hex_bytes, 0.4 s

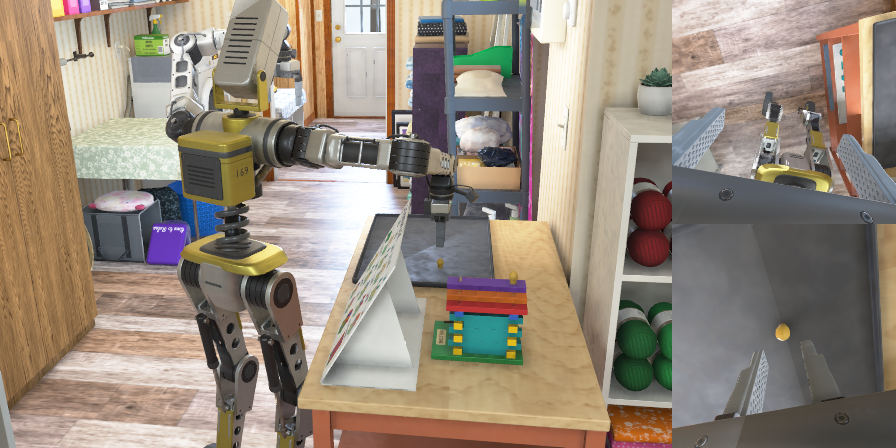R 264 709 1840, 0 100 0, -21 0 -98, 34. L -174 393 2257, 0 100 0, 82 0 -57, 110. Base. Camera 797, -1 34 94, 100 3 0

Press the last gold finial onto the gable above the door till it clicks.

8017F2A16800800800B1E800800800800800800000800800800
